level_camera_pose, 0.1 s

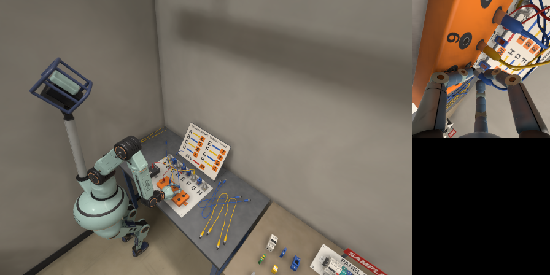R -111 1123 781, 59 46 66, 29 -89 36, 20, tips 0 -26 147, 13 8 147, -11 5 146. Base. Camera 1191, 5 64 77, 100 -7 0
R472781445559546566529411536020t500500500i500500500m500500500 B500500500

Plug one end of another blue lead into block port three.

R471783444560543568528410533022t500480501i490498496m508499497
